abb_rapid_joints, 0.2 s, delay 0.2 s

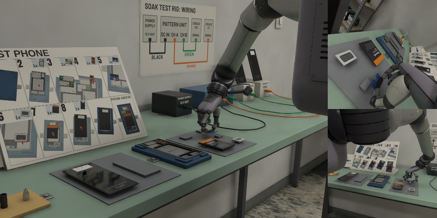R joints 109 15 -12 67 -137 66 39, 513 -232 21, 1 -2 -100, -9 100 -2, 18, tips 14 18 91, 14 58 92, 5 38 53, -8 36 48. Torso joints 765. Base. Camera -155 598 310, 71 -68 -21, -69 -73 2
MoveAbsJ [108.8,15.0,-11.5,66.6,-136.9,65.8,39.2], vmax, fine, tool0;
g_MoveTo 17.5;
Set_thumb [13.8,17.9,91.2];
Set_index [14.1,58.4,91.9];
Set_middle [5.2,37.5,52.9];
Set_ring [-8.3,35.9,47.5];
Set_torso [765.1];
Set_base [0.0,0.0,0.0];

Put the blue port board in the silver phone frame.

MoveAbsJ [109.5,14.8,-11.7,67.0,-137.0,66.1,39.4], vmax, fine, tool0;
g_MoveTo 2.9;
Set_thumb [13.8,20.8,90.2];
Set_index [15.2,53.3,90.8];
Set_middle [5.2,37.5,54.9];
Set_ring [-8.3,35.9,48.5];
Set_base [-0.1,-0.2,0.0];
